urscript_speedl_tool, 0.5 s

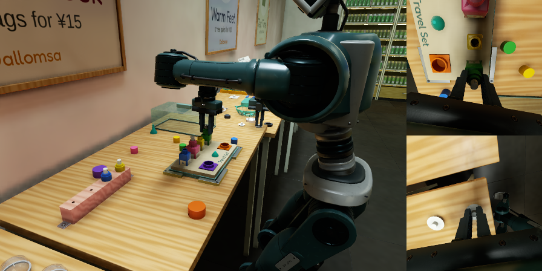R 280 415 1233, 0 100 0, 93 0 -38, 10. L 15 352 964, -1 100 0, -82 0 57, 27. Base. Camera 1283, 0 36 93, 100 -1 0

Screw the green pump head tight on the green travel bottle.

speedl(in_tool([0.000, 0.000, 0.000, 0.00, 0.00, 0.00]), a=5) # right
rq_move(239) # right
speedl(in_tool([0.000, -0.001, 0.000, 0.00, 0.00, 2.09]), a=5) # left
rq_move(205) # left
set_base([0.000, 0.000, 0.000])
